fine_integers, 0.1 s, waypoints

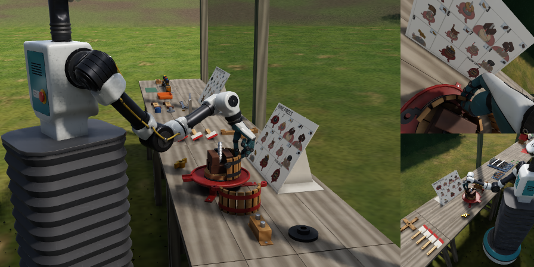R 574 -240 135, -21 13 -97, 81 -53 -24, 3, tips 16 37 125, 25 55 125, 7 56 125, -10 43 56, -22 42 51. Base. Camera -593 -1362 684, 63 73 -28, 76 -65 -1
57406,-23995,13511,-25704,-13919,1832,333,1551,3743,12463,2469,5514,12529,680,5638,12519,-1026,4273,5619,-2186,4166,5121,0,0,0

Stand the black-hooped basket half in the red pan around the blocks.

56886,-23648,12913,-25739,-13924,1915,0,1844,5653,11758,2170,4415,12065,546,4743,12082,-1062,4229,5569,-2098,4035,5253,-46,-40,-8
